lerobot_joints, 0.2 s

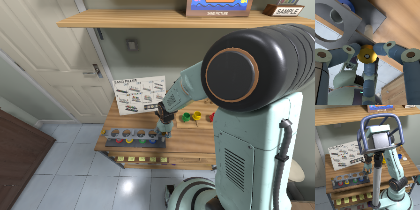R joints -25 23 127 0 27 110, 340 169 141, -3 2 -100, 7 -100 -3, 22, tips 0 -20 146, 17 8 145, -14 12 145. Torso joints 320. Base. Head 0 50. Camera 45 210 768, 64 0 -77, 0 -100 0
{"j1.pos": -25.0, "j2.pos": 23.1, "j3.pos": 127.1, "j4.pos": 0.5, "j5.pos": 27.1, "j6.pos": 110.4, "grip.pos": 16, "thumb_x.pos": 0.0, "thumb_y.pos": -19.9, "thumb_z.pos": 145.8, "index_x.pos": 17.1, "index_y.pos": 8.2, "index_z.pos": 145.0, "middle_x.pos": -14.3, "middle_y.pos": 12.0, "middle_z.pos": 144.9, "t1.pos": 320.4, "forward.pos": 0.0, "left.pos": 0.0, "turn_left.pos": 0.0, "pan.pos": 0.0, "tilt.pos": 49.9}

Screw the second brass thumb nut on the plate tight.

{"j1.pos": -24.9, "j2.pos": 23.1, "j3.pos": 126.8, "j4.pos": 1.3, "j5.pos": 27.5, "j6.pos": 117.6, "grip.pos": 5, "thumb_x.pos": 0.0, "thumb_y.pos": -1.5, "thumb_z.pos": 136.8, "index_x.pos": -5.6, "index_y.pos": 3.7, "index_z.pos": 133.0, "middle_x.pos": -2.2, "middle_y.pos": -12.8, "middle_z.pos": 131.9, "t1.pos": 320.4, "forward.pos": 0.0, "left.pos": 0.1, "turn_left.pos": 0.0, "pan.pos": -0.2, "tilt.pos": 49.9}
